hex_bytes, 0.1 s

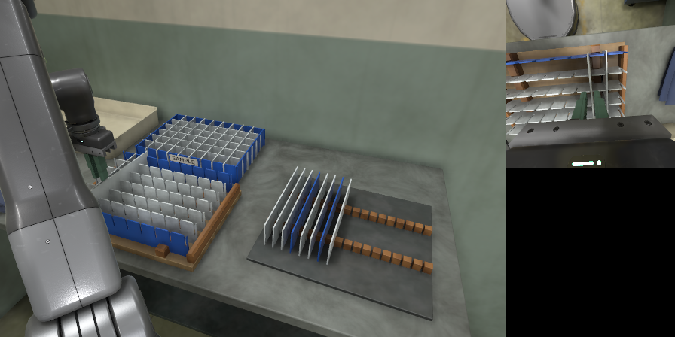R -384 491 698, 1 100 0, -94 1 34, 13. Base. Camera 630, 0 56 83, 100 0 0

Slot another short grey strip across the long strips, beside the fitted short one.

81A8037FE800800800E2D800800800
